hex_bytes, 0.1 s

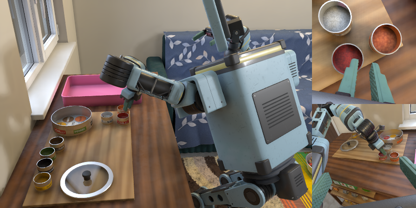R 236 429 1438, -77 30 -57, -58 6 81, 110. L -132 712 1268, -27 94 19, 56 0 83, 20. Base. Camera 1625, 0 48 88, 100 -1 0

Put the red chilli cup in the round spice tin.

8008008008008008000007EB7FA872800800800D15800800800
